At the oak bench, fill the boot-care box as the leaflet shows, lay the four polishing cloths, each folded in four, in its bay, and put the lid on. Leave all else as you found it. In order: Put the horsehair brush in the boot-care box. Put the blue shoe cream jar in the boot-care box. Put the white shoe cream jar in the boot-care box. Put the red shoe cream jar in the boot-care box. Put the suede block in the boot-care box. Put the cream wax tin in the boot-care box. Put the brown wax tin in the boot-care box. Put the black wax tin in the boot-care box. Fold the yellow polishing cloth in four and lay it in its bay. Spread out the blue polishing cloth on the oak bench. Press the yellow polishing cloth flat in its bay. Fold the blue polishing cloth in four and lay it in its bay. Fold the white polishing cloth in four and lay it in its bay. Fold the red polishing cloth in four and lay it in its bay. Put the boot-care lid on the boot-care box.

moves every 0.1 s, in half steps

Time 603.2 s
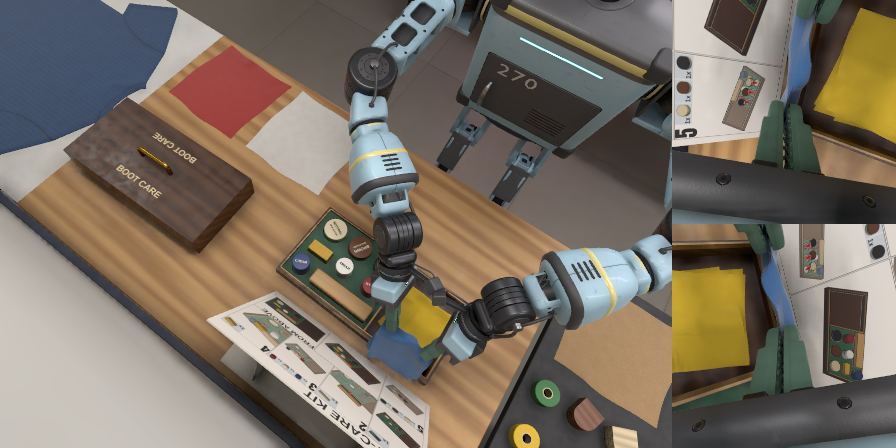C565 R542715289506578438444451433003e527658397 L557716277455586475556549567004e653648312

R519510526e482490516 L518510528500500500500
R519510526497500501500e483490514 L519512526
R519512526e482494516 L519510526499500502500
R520514529 L519512526
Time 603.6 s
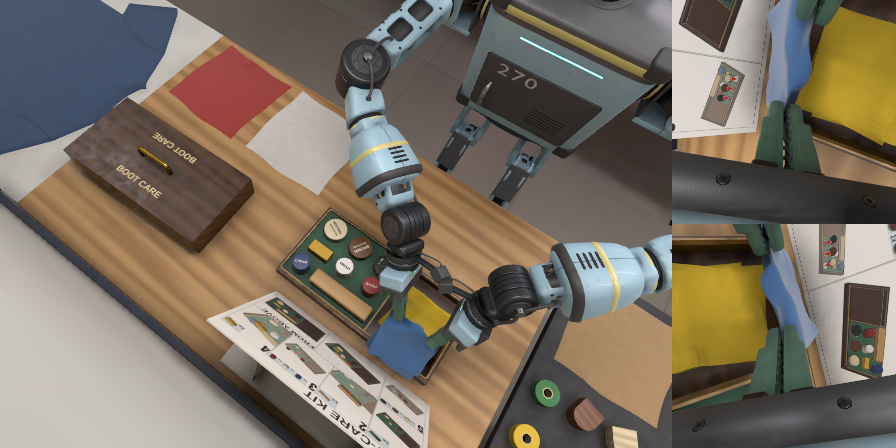C565 R546718294505577437444450434003e523656401 L562719283454585474555550567004e658646310

R519514526 L517514525e515490496
R518512523 L518514523497500501500
R518518523 L516518522
R518522523497500501500 L516522522
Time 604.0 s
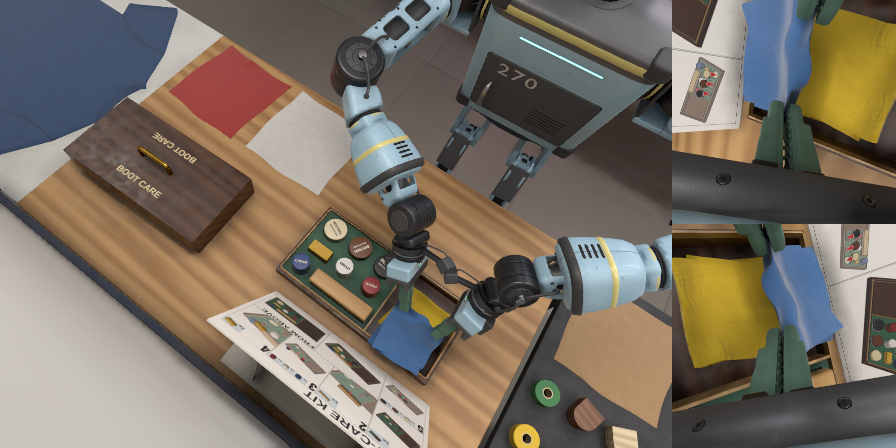C565 R551721300505577437444449434003e521657403 L566722288454585473555551566004e662645309

R516522522 L516522522
R515520522 L517522521499500502500
R512516516 L512516516
R510512511499498502500 L509512510
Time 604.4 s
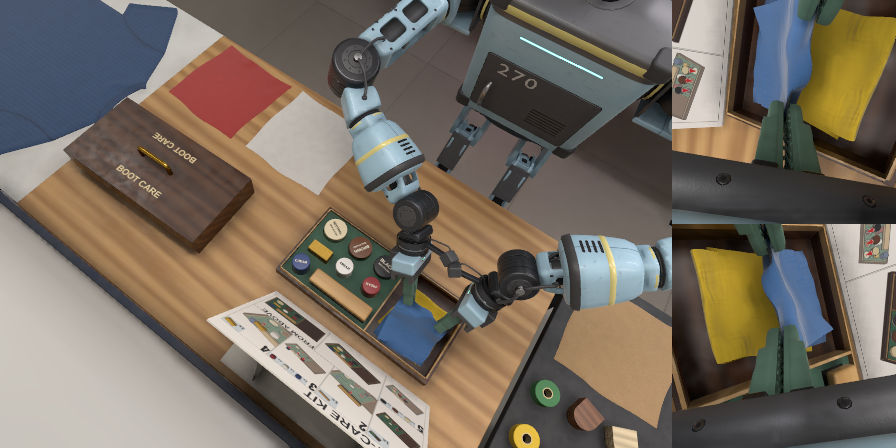C565 R553725303505577436444449435003e520660405 L569726292453584473554551566004e665647308

L504506506
R501502503500500500500
L500500500498500499500
R500500500
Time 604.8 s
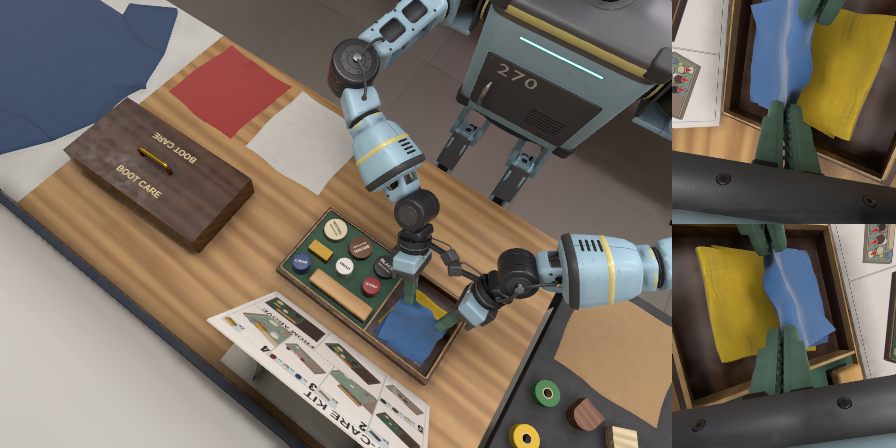C565 R554726304504576436445448435003e519661406 L569727292454584472555552566004e665647308

hold
hold
R503504503 L503504503
R506508507 L506508507
R507512510497500501500 L509512510499500502500
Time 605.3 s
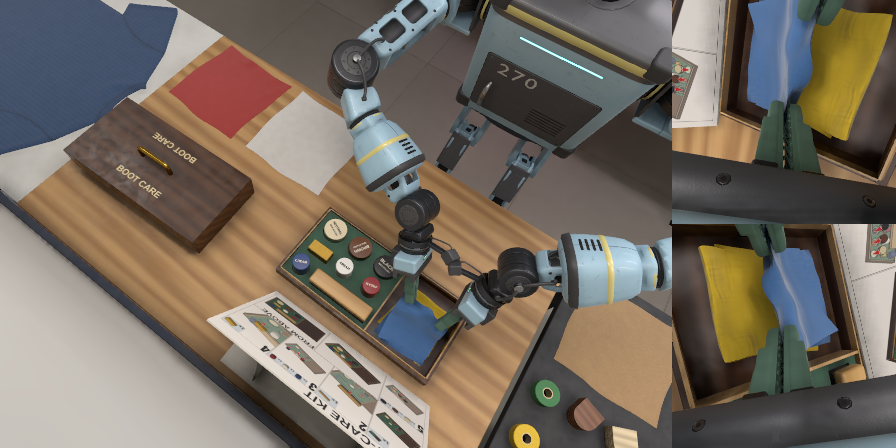C565 R555726305504576436445448434003e519661406 L570727293454584472555552566004e665647308

R508514512 L508514512
R511516514 L510518513
R511516514 L510516513497500501500
R510516513499500502500 L510516513
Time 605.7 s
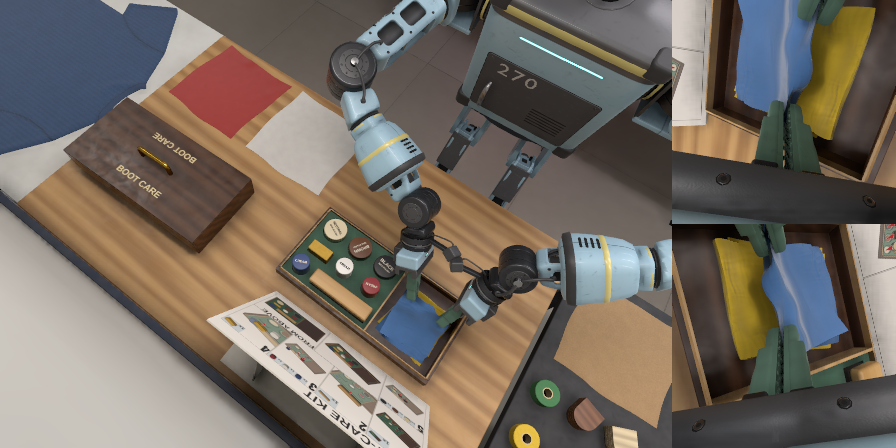C565 R557730308504576435445447435003e519664407 L572731296453583472554553565004e667650307

R510516513e499506502 L510516513
R511516514 L510516513
R511516514 L510516513
R509514510 L509514510
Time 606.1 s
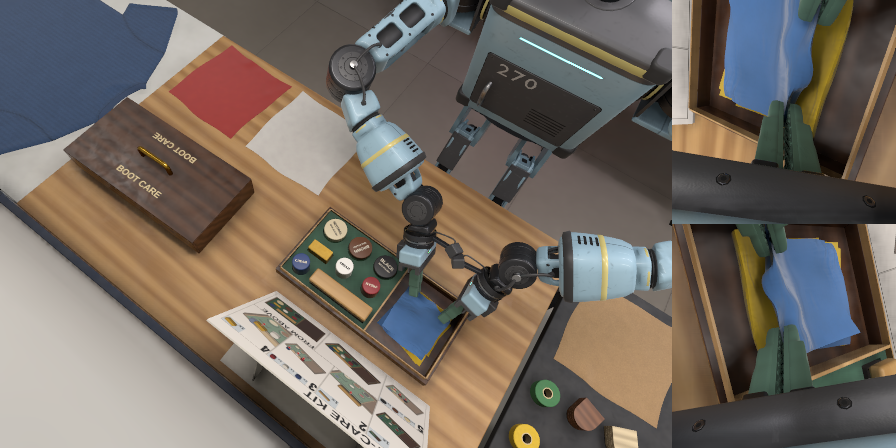C565 R559733310503576435446446435003e519666408 L574734298452583471554553565004e668652307

R504508506 L506510507
R503504503 L503504503
hold
hold
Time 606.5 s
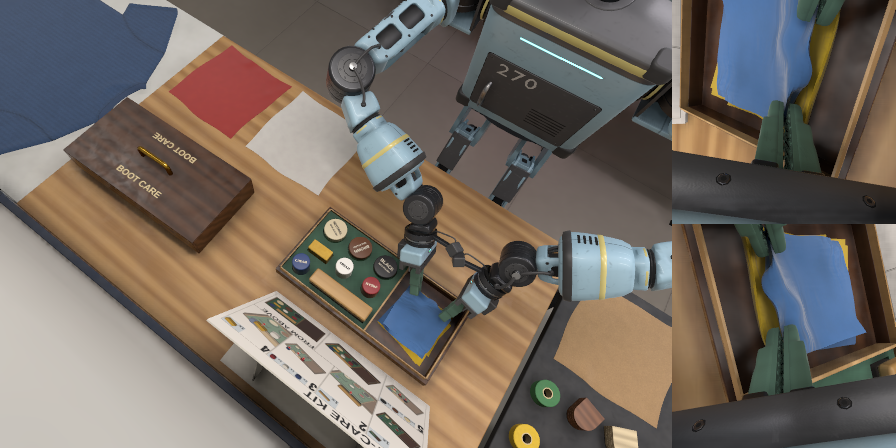C565 R560735311503576435446446435003e519667409 L575736300452583471554553565004e669653307

hold
R500500500500500500515 L500500500500500500514
hold
hold
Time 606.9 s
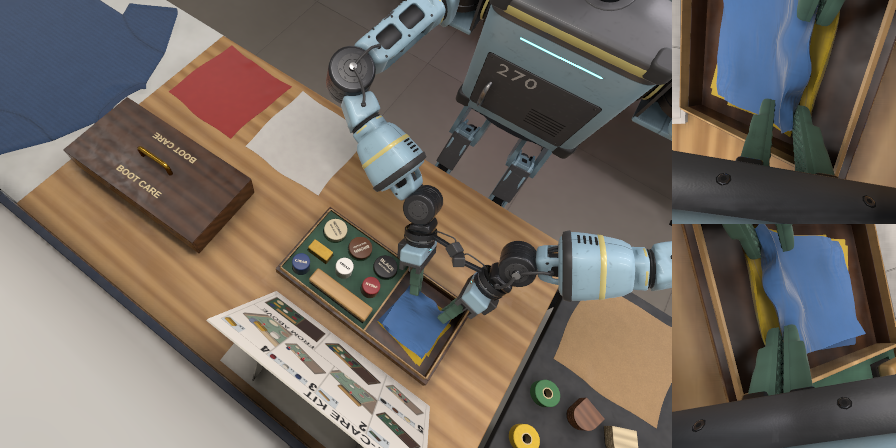C565 R560735311503576435446446435003e519667409 L575736300452583471554553565018e669653307

hold
hold
hold
hold
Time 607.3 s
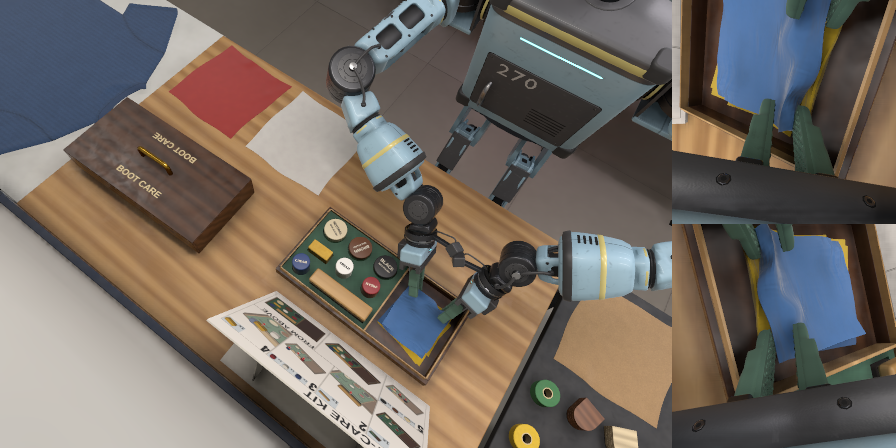C565 R560735311503576435446446435018e519667409 L575736300452583471554553565018e669653307

hold
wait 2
R503494503501500498500 L503494503501500498500e498488499
R505484509 L507484510503500499500e503480499
R508476512503500499500 L507476514503500499500
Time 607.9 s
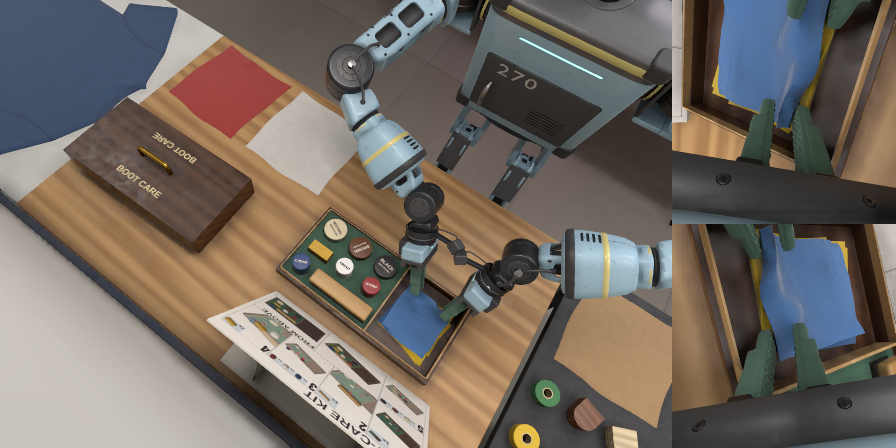C565 R560733313504576435445447435018e518667409 L576733301453584472555552565018e669651307

R509472515503500497503 L509474515503500497503
R511472516506500496500 L509472515506500496500
R507470514506500496500 L507468514507500494500
R508468512507500494500 L507468514507500494500
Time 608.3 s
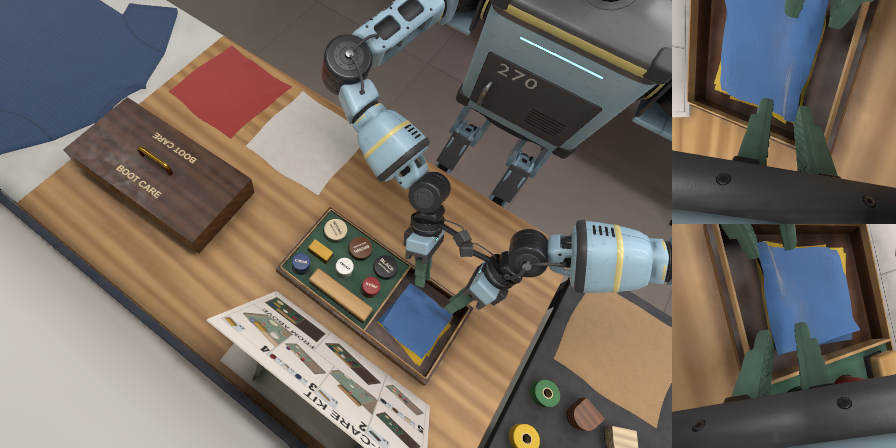C565 R563726316506578438444452433021e516662410 L578727304456586476556548567021e671646307

R508470512510500493503 L507468514510500493503
R506468511510500493500 L508468512512500492500
R504470511510500493500 L506470511510500493500
R505476509509500495500 L504476511507500494500
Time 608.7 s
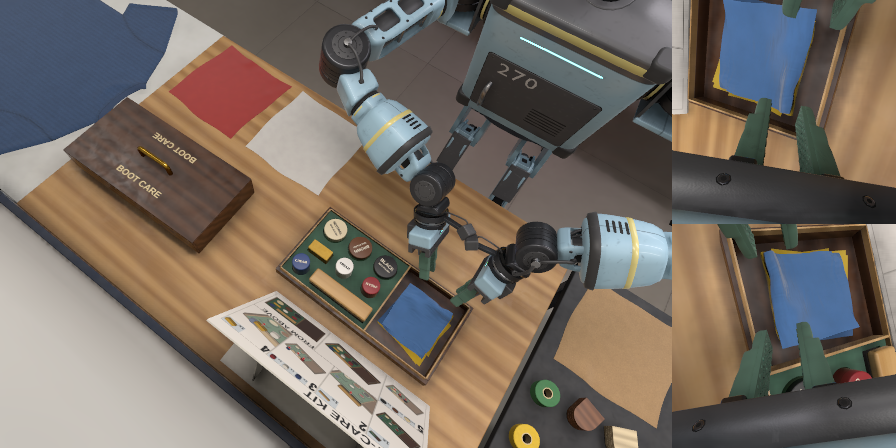C565 R564720318510582443442459430024e515657411 L579721307460590481558541570024e672641307

R504482506506500496500 L503482508506500496500
R503490503503500497500
L500498500
hold
hold
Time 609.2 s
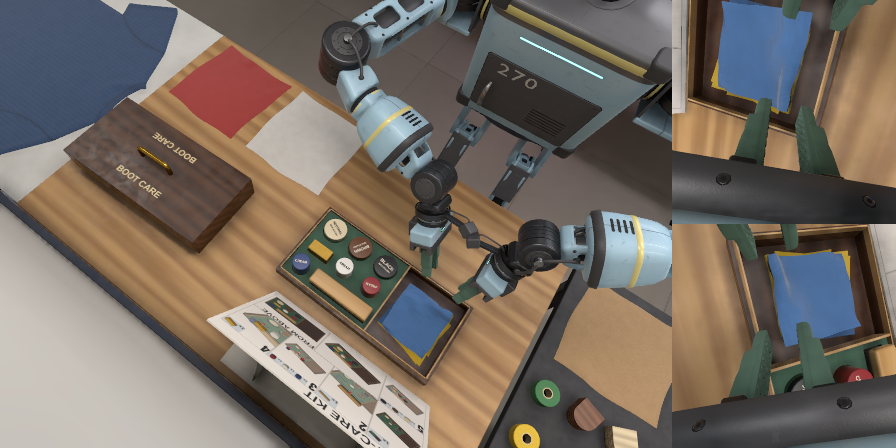C565 R565718319512583446441462429024e515655411 L580719307462591484559538571024e672639307

R497500523507502503504e497484503 L509500515502498495504
R495500546515502505509 L521498531505496489509
R495498567524504506500 L531496544509494484500e492482503
R493502582529506508506 L536498553511494481506e492478503
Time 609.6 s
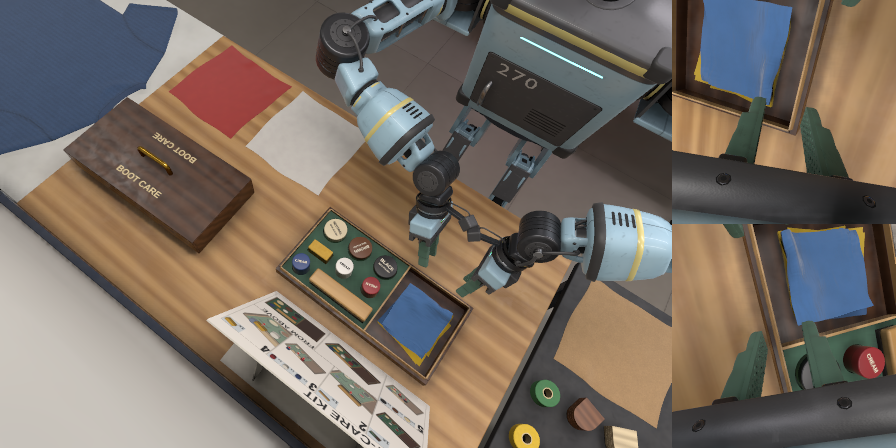C565 R564718328508589455440468427033e513651412 L584718313469594486560531574033e671637307

R492502588531506509500 L537498555511492481500e489482504
R494502589532506507500 L536502557511492481500
R497508586528504506500 L532510562510496482500
R500516585524500504504 L528516567507498484504
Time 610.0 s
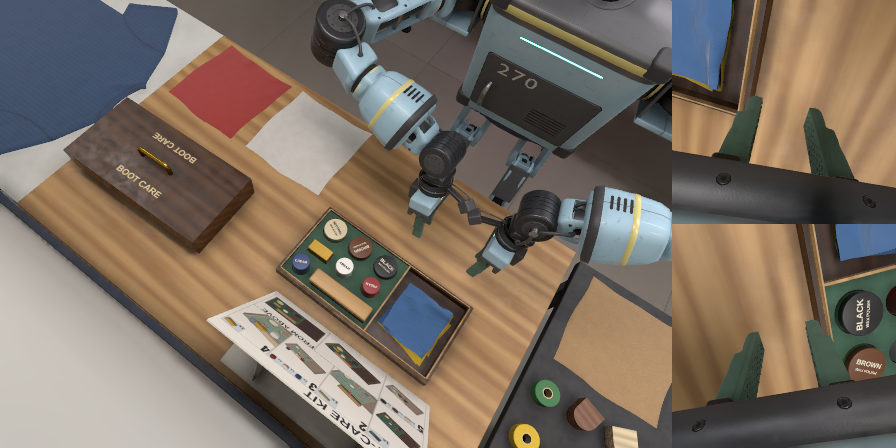C565 R563718347502597475439481423039e511647416 L592719326483598492559517579039e669635308

R502518586523498503500 L525518568506498485500
R504518587521498503500e490494518 L522520571508498486500e469502506
R503520584521498503500 L522522569508498486500e466502507
R502520580521498503504 L523520567508498486504
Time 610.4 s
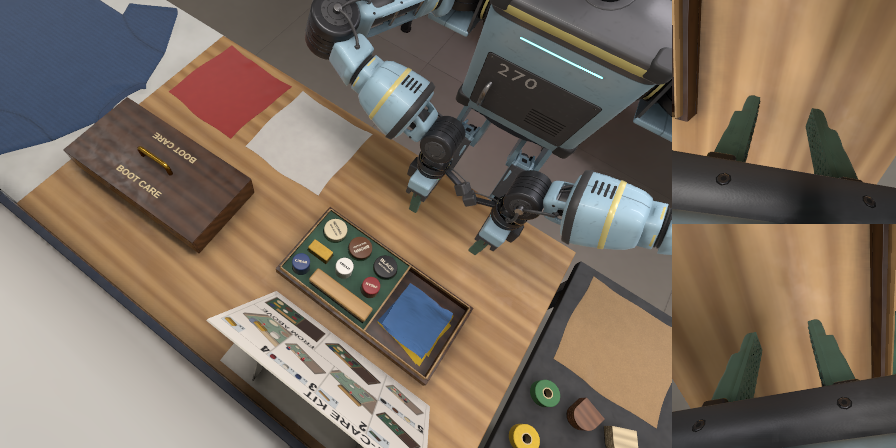C565 R564723366500600491440493420043e508646420 L597723341494600497559506580043e662636309

R502516564517498501500 L518516554506500487500
R502510545513498501500 L512510538503500493500
R502506525 L506506520
hold
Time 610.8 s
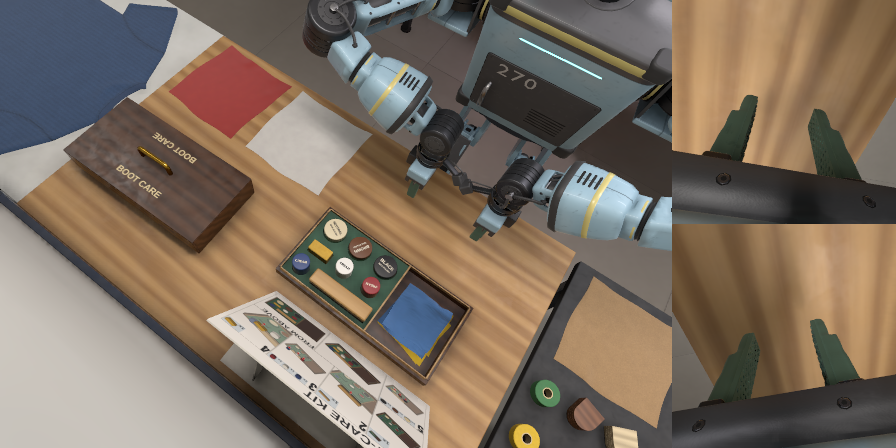C565 R564725376500600500441500419047e507647422 L601726350500600500559500581047e658637310

R500500500 L500500500501500498500
hold
hold
hold
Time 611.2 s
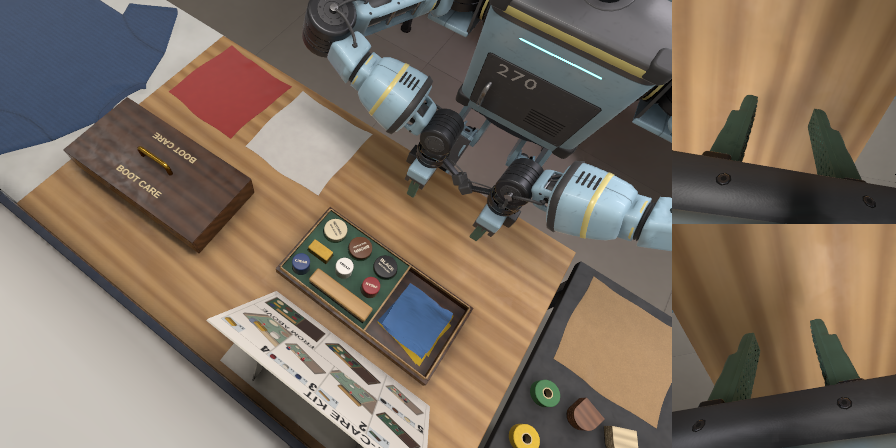C565 R564725377500600500441500419047e507647422 L601726350501600500559499581047e658637310

B500498500
B500495500
B500492500
B500489500
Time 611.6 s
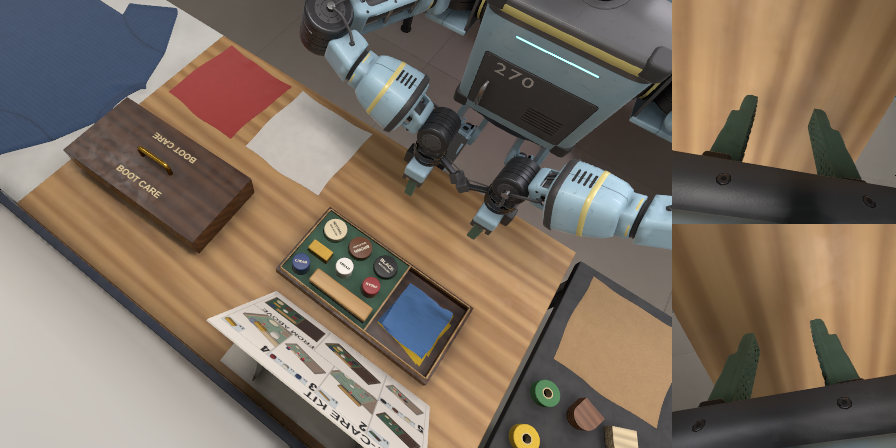C565 R562725378500600500441500419047e505647423 L599726351501600500559499581047e656638311

B500486500
B500483500
B500480500
B500477500
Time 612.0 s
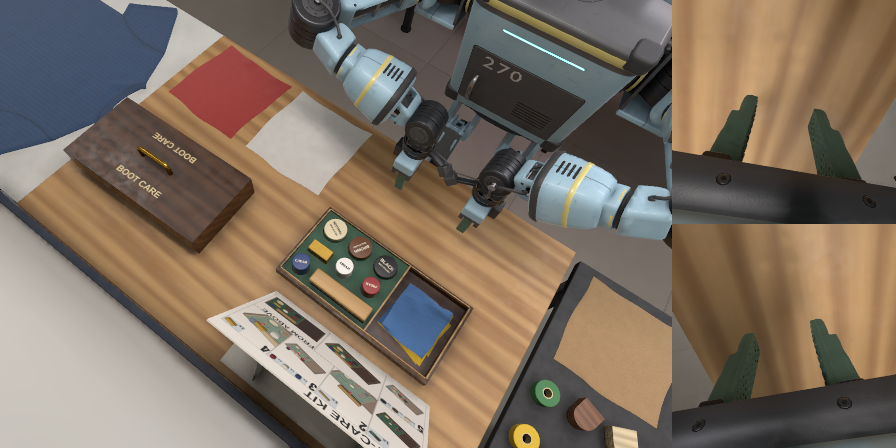C565 R556725382500600500441500419047e499647427 L592726356501600500559499581047e650637316

B501474500
B501472500
B500470500
B500468500
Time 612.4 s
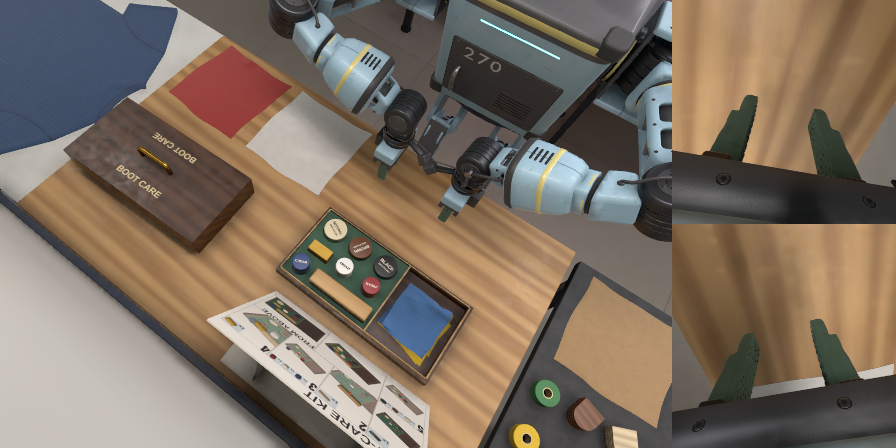C565 R545725390500600500441500419047e489647434 L581726363501600500559499581047e640637322

B500467501
B500465501
B500464500
B501463500
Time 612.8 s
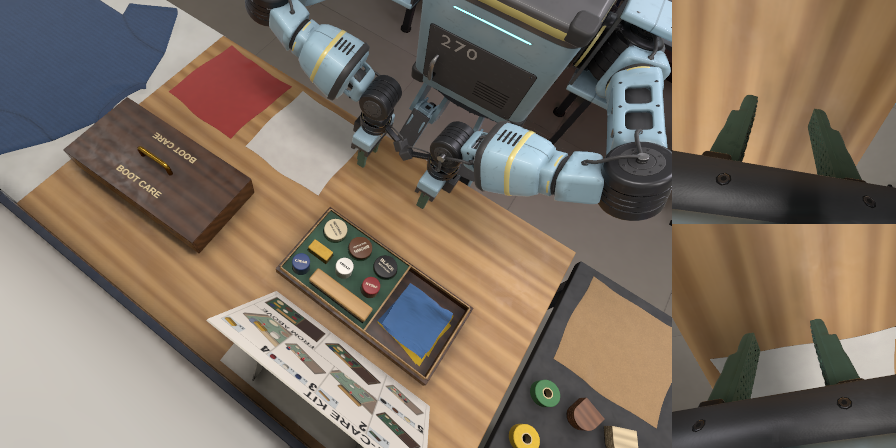C565 R532725398500600500441500419047e476647443 L569726372501600500559499581047e627637331

B501462500
B500461500
B500461500
B500462500
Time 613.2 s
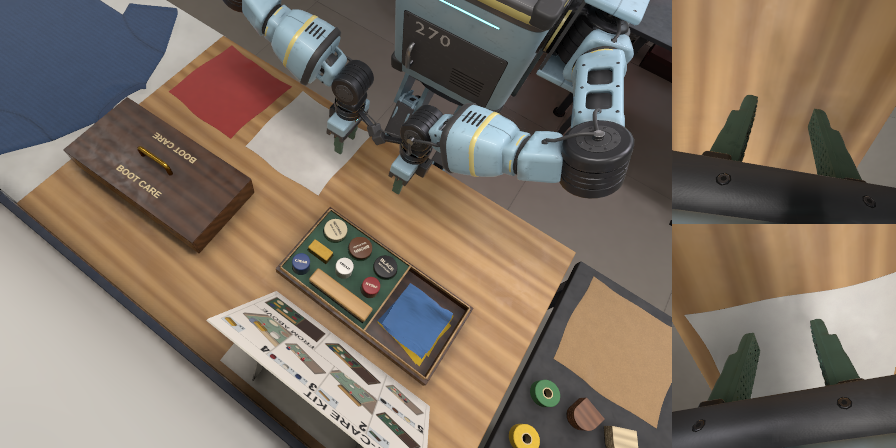C565 R518725408500600500441500419047e462647452 L554726381501600500559500581047e613637341

B500462500
B501463500
B501463500
B500464500
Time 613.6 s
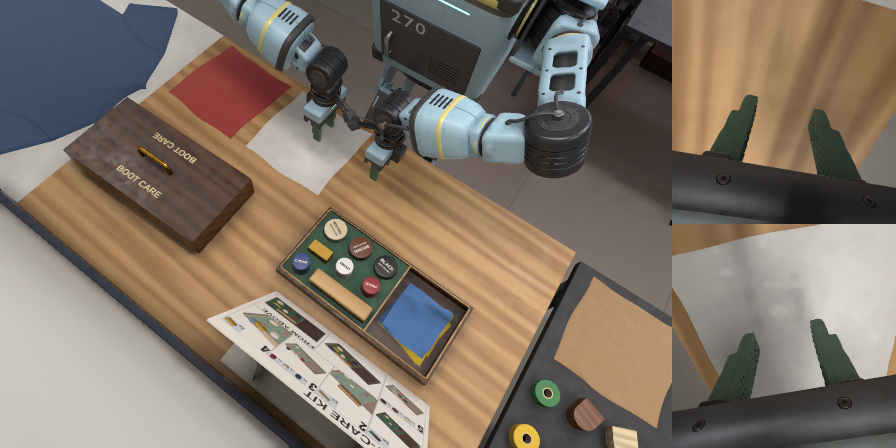C565 R504725417500600500441500419047e448647461 L541726390501600500559499581047e600637350

B500466501
B500468501
B500470500
B501472500
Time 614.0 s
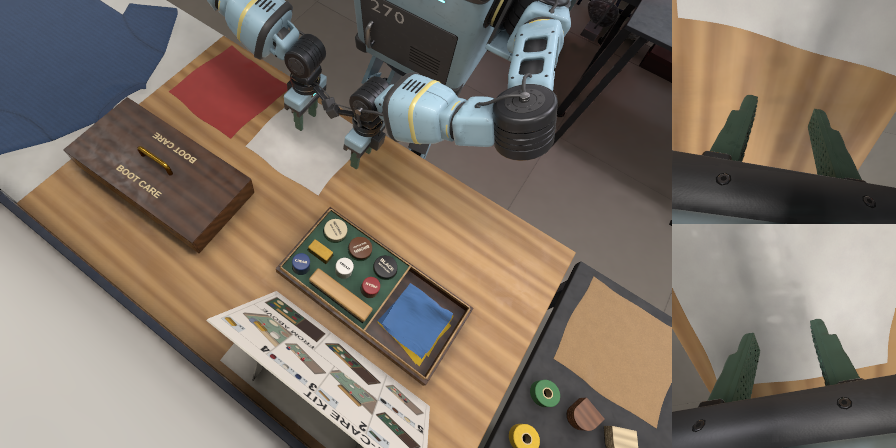C565 R493725425500600500441500419047e436647469 L529726398501600500559499581047e588637358

B501474500
B500476500
B500479500
B500482500
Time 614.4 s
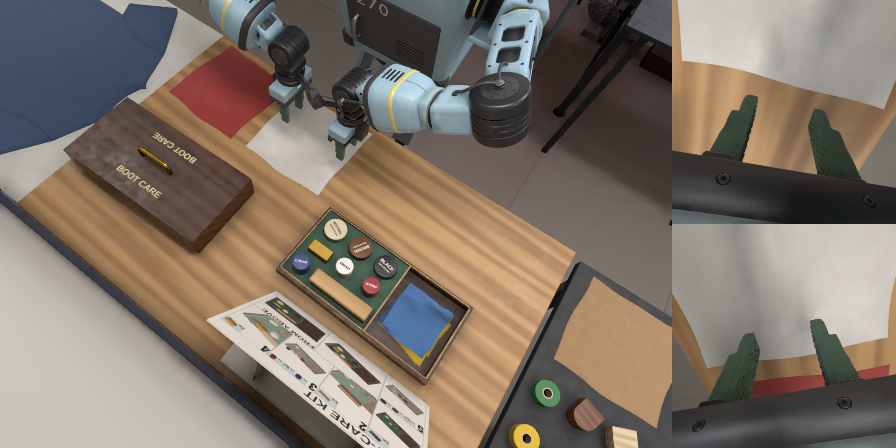C565 R485725431500600500441500419047e428647475 L521726404501600500559500581047e579637364

B500485500
B500489500
B500492500
B500494500
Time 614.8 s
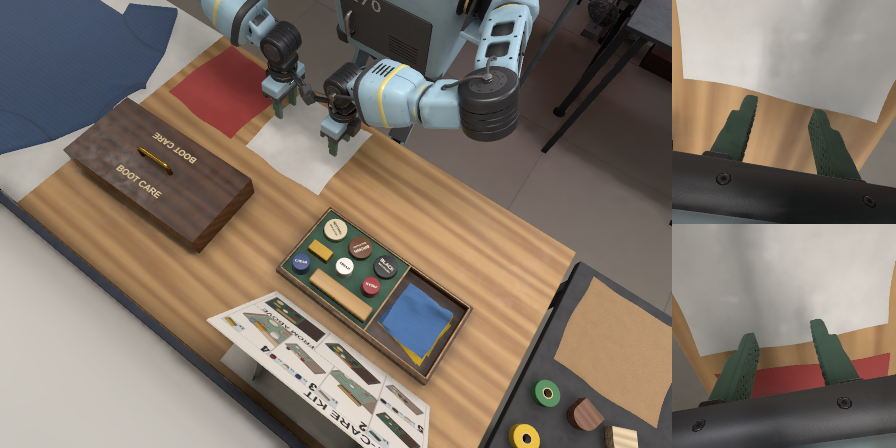C565 R481725433500600500441500419047e423647478 L517726407501600500559499581047e574637367

hold
hold
hold
R498508499 L499508502
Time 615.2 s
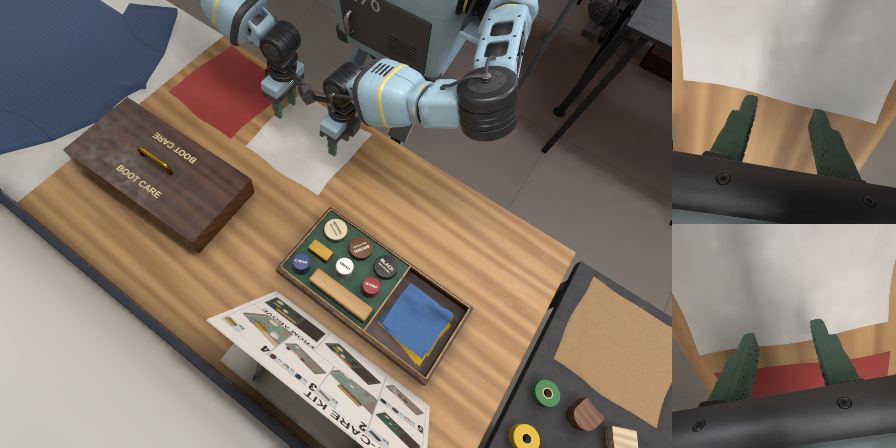C565 R480725433500600500441500419047e423647479 L517726407501600500559499581047e574637367

R495518502 L496518505
R492528503 L495528507
R491532500 L495532507
R491534500 L495534507499500502500
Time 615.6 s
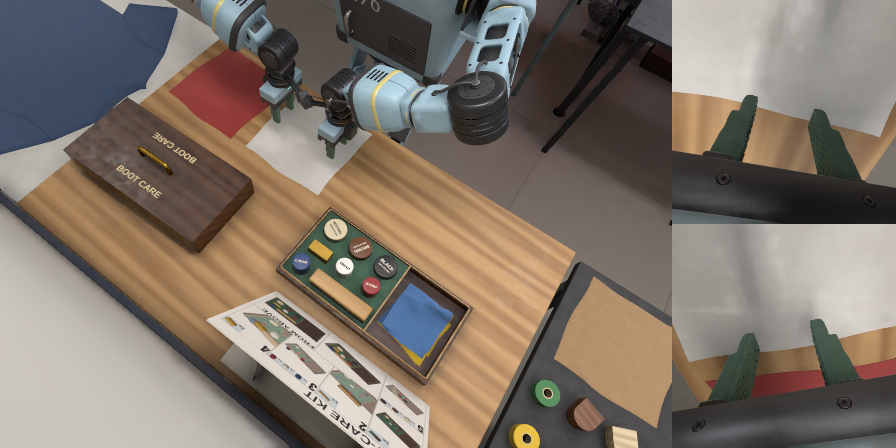C565 R479732433500600500441500419047e422651479 L516732408501600500559500581047e572641368

R491534500 L495536507
R495536502 L496536505
R497534501 L497534503
R498528499 L499528502
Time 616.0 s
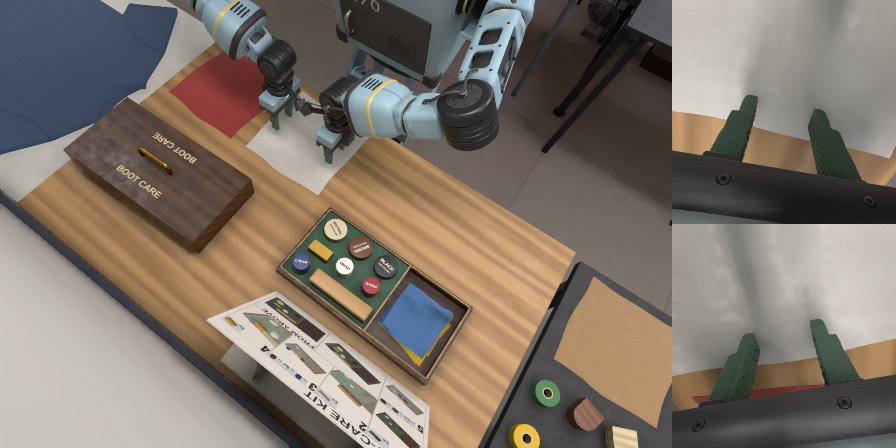C565 R478739434500600500441500419047e423655480 L515739409500600500559500581047e569647369

R500518500 L500520500
R502510501
hold
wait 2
R498502499 L502502501
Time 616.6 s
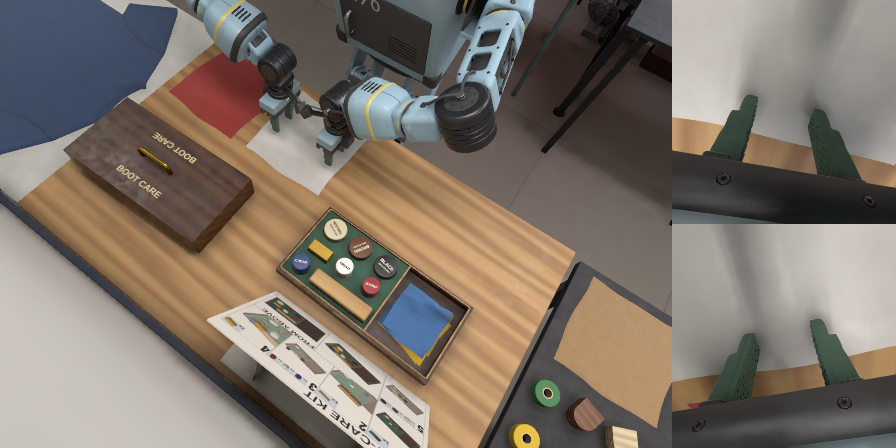C565 R478741434499600500441500419047e423657479 L515742409500600500559500581047e569649369

R498504499 L500504500
R500506500 L500506500
R500506500 L500506500
R500506500 L500506500
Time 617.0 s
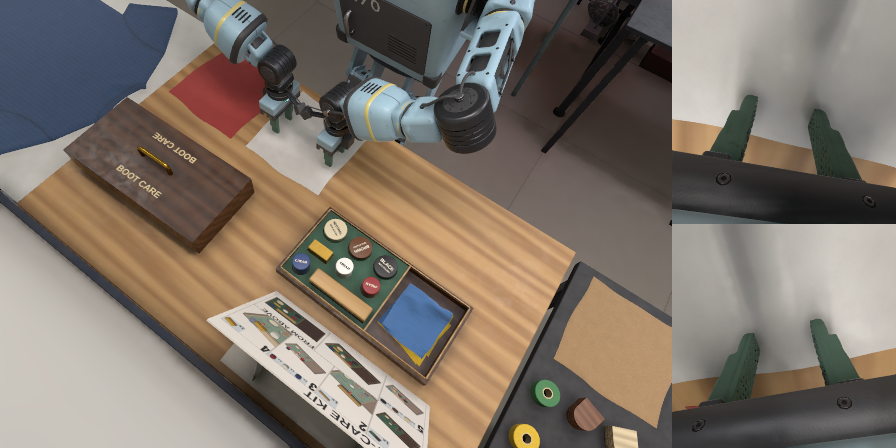C565 R477742434499600500441500419047e423658479 L515743409500600500559500581047e569649369

R500506500 L500506500
L500506500500500500497
R500508500 L500506500500500500490
hold
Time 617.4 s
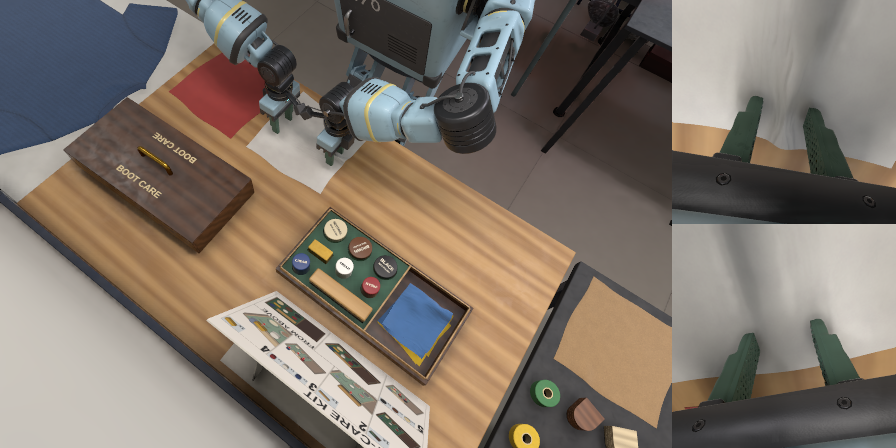C565 R477742434499600500441500419047e423658479 L515743409500600500559500581037e569650369

L501506498500500500509
hold
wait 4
R500506500
hold
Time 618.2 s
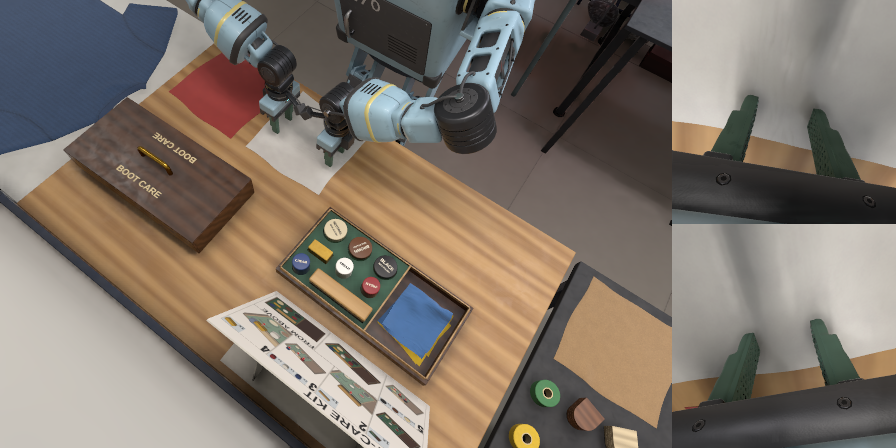C565 R477742434499600500441500419047e423658479 L515743409500600500559500581046e569650369

R500506500501500498494 L501504498500500500495
R500504500
hold
R501506503
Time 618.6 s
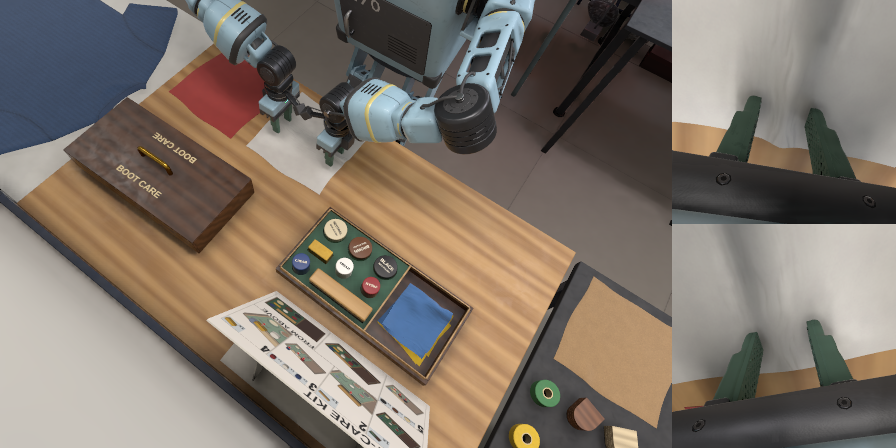C565 R477742433500600500441500419041e423658479 L515743409500600500559500581041e569650369

R501506503500500500495 L500506500500498500495
hold
L500506500500500500500
hold
R500506500500500500495 L500504500500500500495
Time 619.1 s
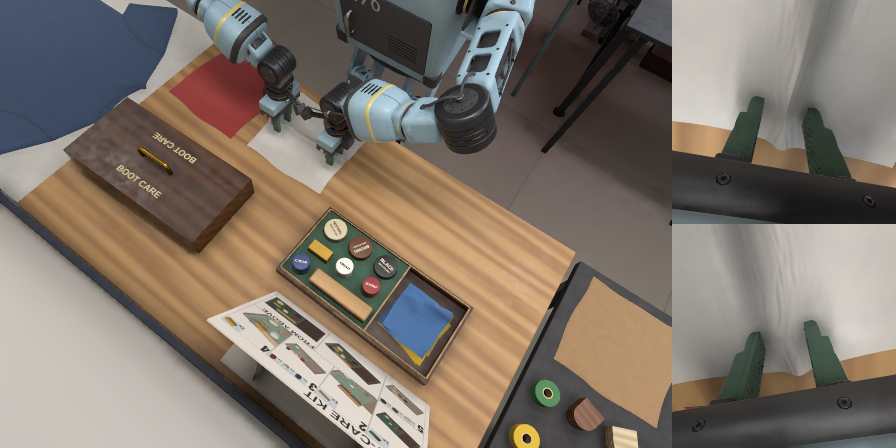C565 R477742434500600500441500419036e423658479 L515743409500600500559500581036e569650369

hold
hold
L501506498
R499506502501500498495 L500506500500500500495
hold
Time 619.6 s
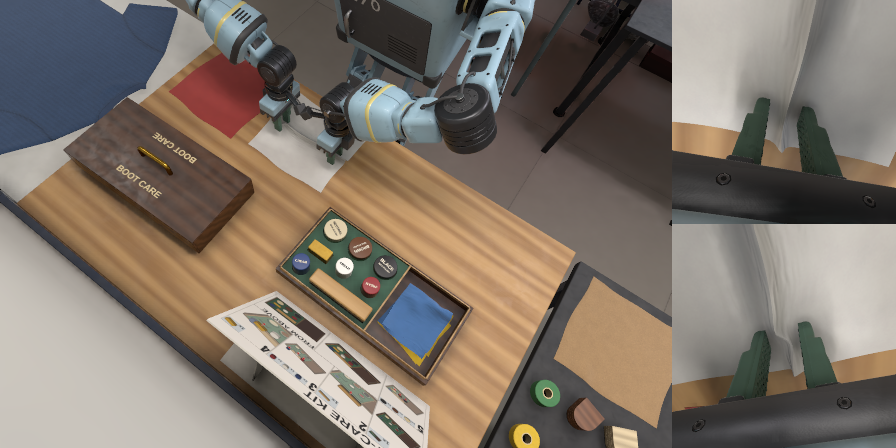C565 R477742434500600500441500419026e423658479 L515743409500600500559500581026e569650369

R499506502500500500500
hold
R501506503500500500495 L501504498500500500495
hold
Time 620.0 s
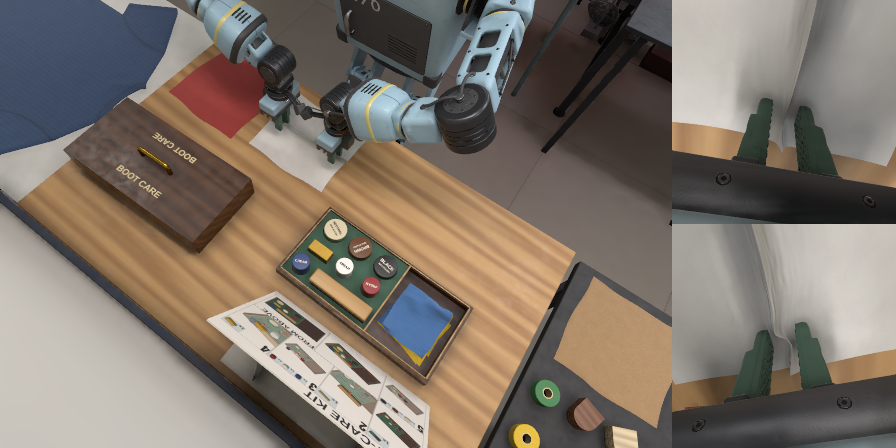C565 R477742434500600500441500419021e423658479 L515743409500600500559500581021e569650369

L500506500
hold
R500506500500500500495 L500506500500500500494
hold
R500508500
hold
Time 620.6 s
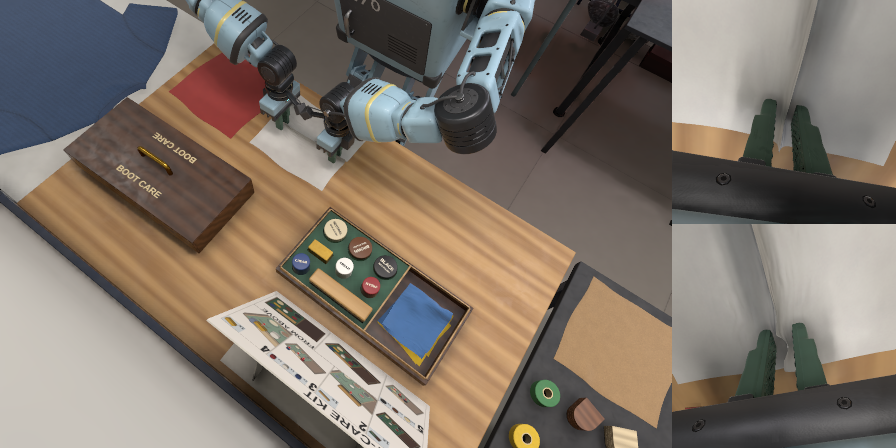C565 R478742434500600500441500419017e423658479 L515743409500600500559500581016e569650369

R500506500501500498494 L501506498500500500495
hold
R497506501500500500500
hold
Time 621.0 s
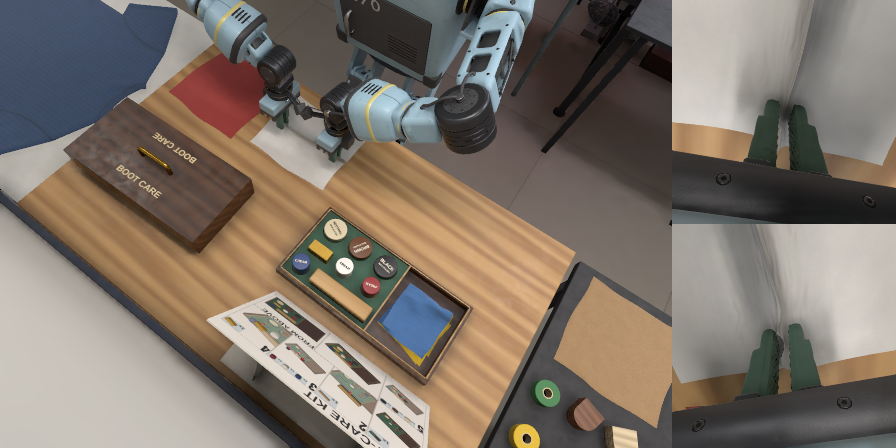C565 R478742434500600500441500419011e423658479 L515743409500600500559500581011e569650369

R500506500500500500495 L501504498500500500494
R500506500500500500495 L501506498500500500495
R499506502500500500495 L500506500500500500495
hold
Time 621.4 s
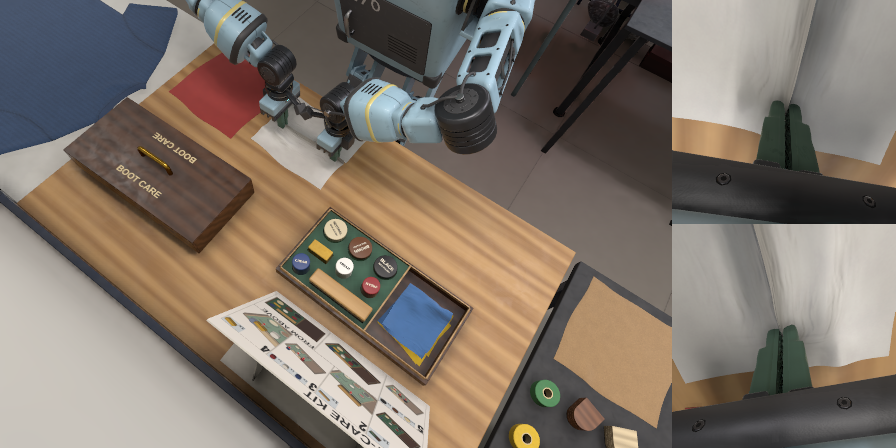C565 R478742434500600500442500419002e423658479 L515743409500600500559500581002e569650369

hold
R499508502
hold
hold
R499506502
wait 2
R497492501 L501490498
R498474499 L499472497
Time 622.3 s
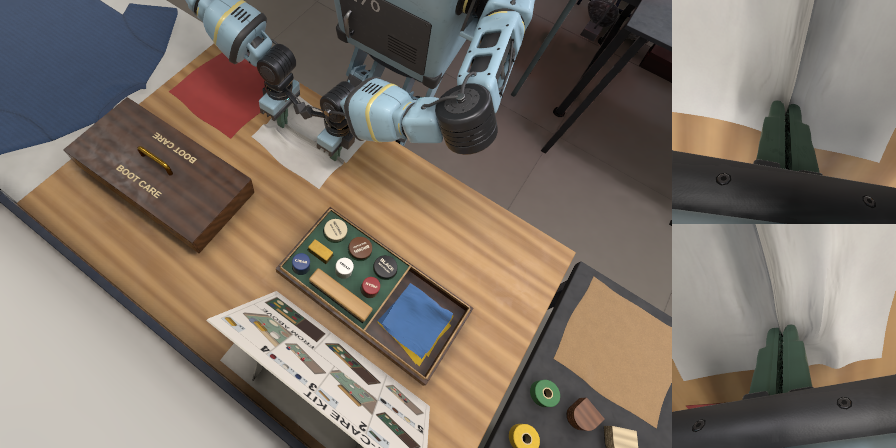C565 R477741434500600500442500419002e423658480 L515741409500600500559500581002e569649368

R499454497 L497454497
R499446497502502501500 L499444497
R498442495 L497440497
R496444489 L497442492501498498500
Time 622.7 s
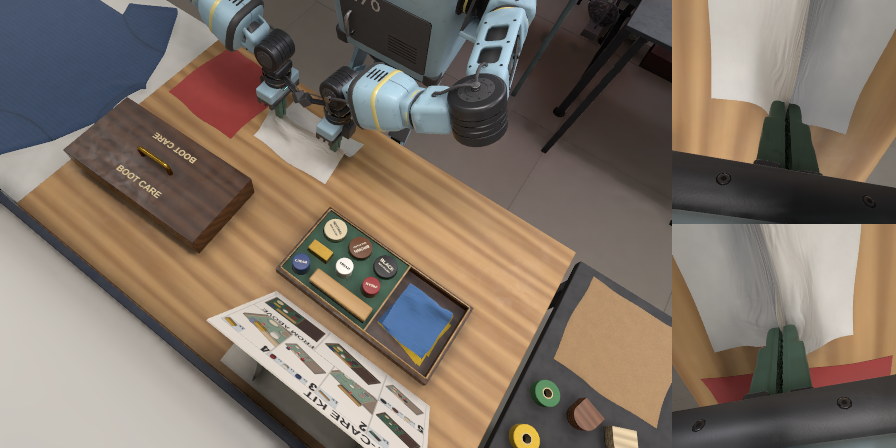C565 R477729432500600500441500419002e422652481 L514729408500600500559500581002e572642368

R496446483 L496446485e514462497
R496448479 L496446479500500500500e515462500
R495448472 L495446472
R495450467 L494450469
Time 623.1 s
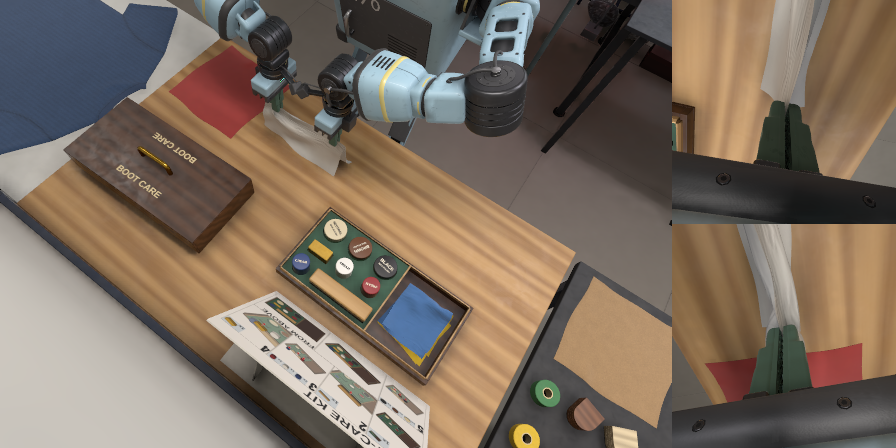C565 R476718428500600500441500419002e422645480 L513718404500600500559500581002e575634367

R495456467 L496456465
R491456461 L495456461
R493466456e515476476 L495464456
R495474447 L496472450
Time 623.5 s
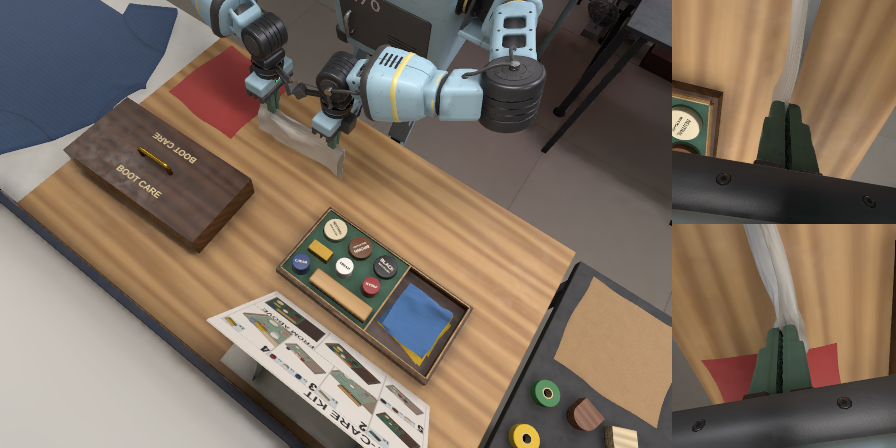C565 R475708418501600501441501419002e424640476 L512708394500600500559500581002e580631367

R494482443501500503500 L496482444e516492498
R494488443 L497488442e513494499
R496494455 L498494454e510502498
R497498468 L498498469e505502498
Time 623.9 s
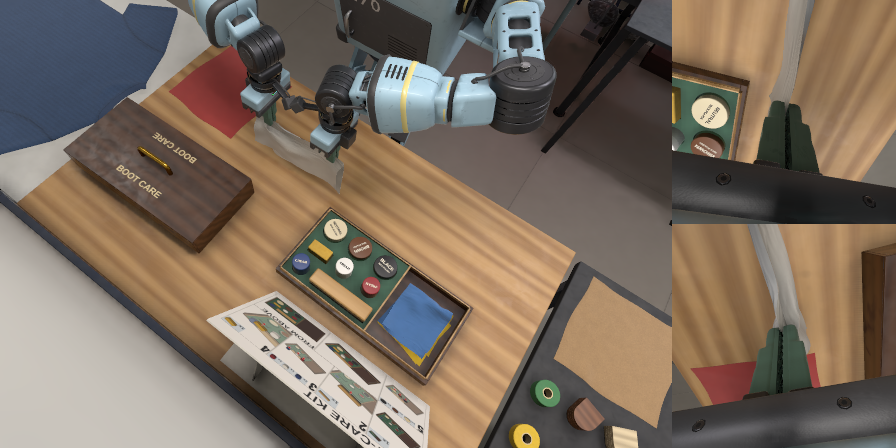C565 R474705408500600501441501419002e429638469 L511706384500600500559500581002e584630366

R498498484 L498498484
L500498496
hold
L500500500
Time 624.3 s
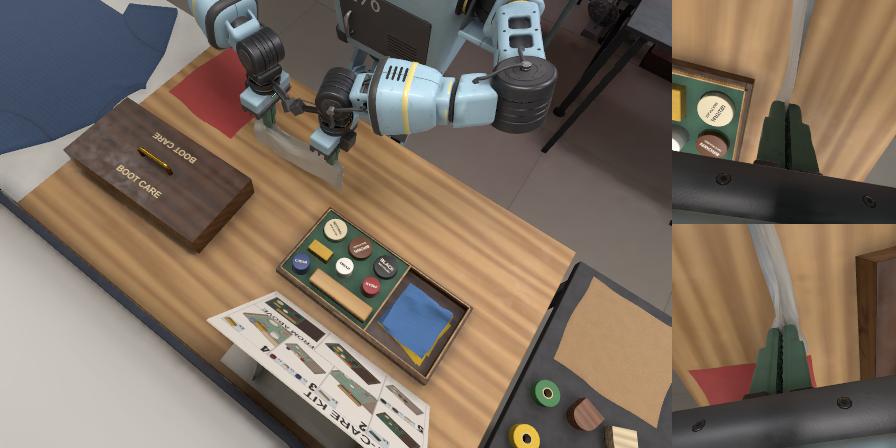C565 R474705406500600501441500419002e430639468 L511705382500600500559500581002e584630366

R498500499
hold
hold
hold
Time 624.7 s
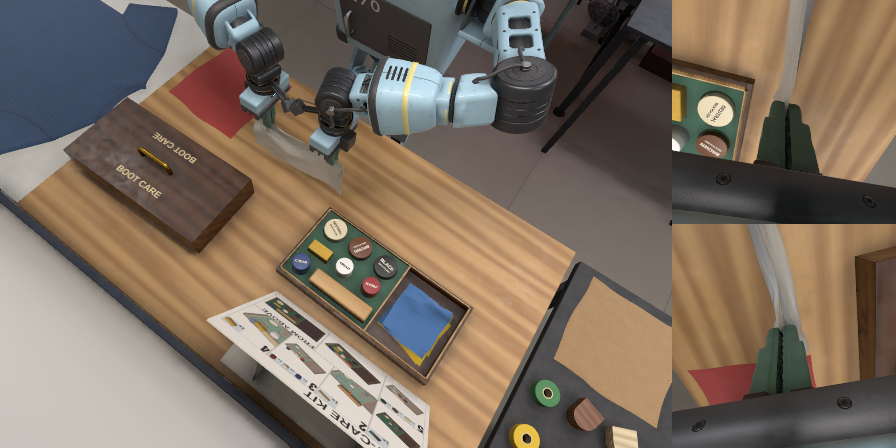C565 R474705406500600501441500419002e430639468 L511705382500600500559500581002e584630366

hold
hold
hold
hold
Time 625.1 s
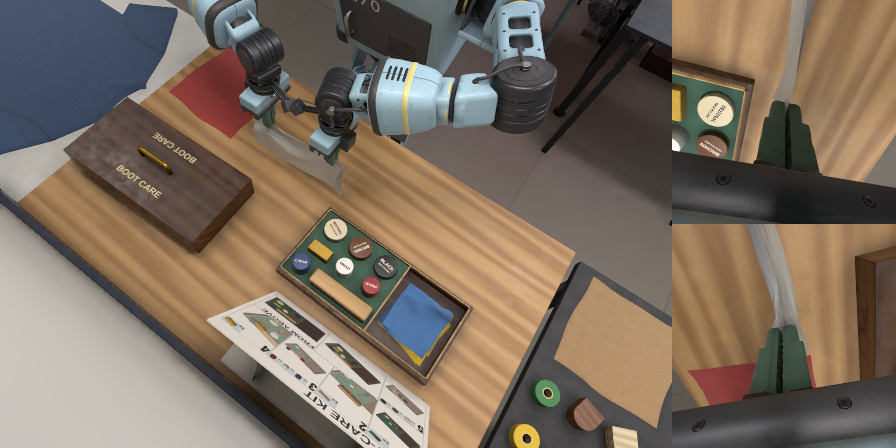C565 R474705406500600501441500419002e430639468 L511705382500600500559500581002e584630366

hold
hold
hold
hold
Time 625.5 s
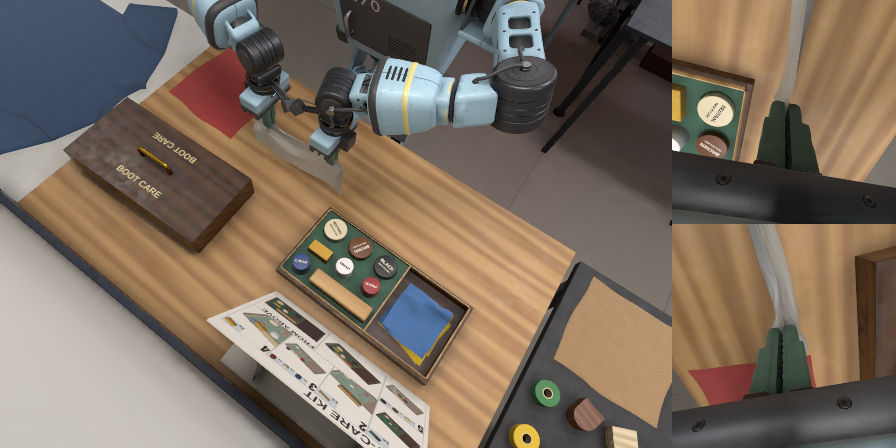C565 R474705406500600501441500419002e430639468 L511705382500600500559500581002e584630366

hold
hold
hold
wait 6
B500503500
